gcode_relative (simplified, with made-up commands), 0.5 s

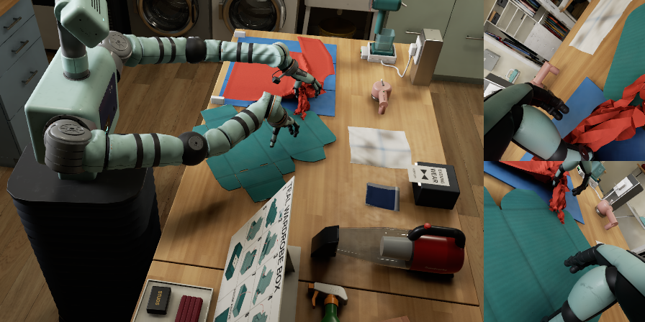R 605 138 950, -3 -2 -100, 73 68 -4, 81, tips 12 -10 103, 18 89 104, 3 89 106. L 706 399 948, 17 9 -98, -98 13 -16, 52, tips 16 -8 105, 17 -72 105, 4 -72 105. Base. Camera 476 -1103 1966, 0 74 -67, 100 2 2

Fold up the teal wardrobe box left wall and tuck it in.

T1 G91 G1 X-0.2 Y-0.2 Z0.3
T2 G91 G1 X-21.2 Y-52.0 Z37.6 A-5.1 B7.9 C10.9 S77.2
T2 M100 (thumb) -1.5 8.1 0.5
T2 M100 (index) 0.1 -8.1 0.3
T2 M100 (middle) 0.0 -7.3 0.0
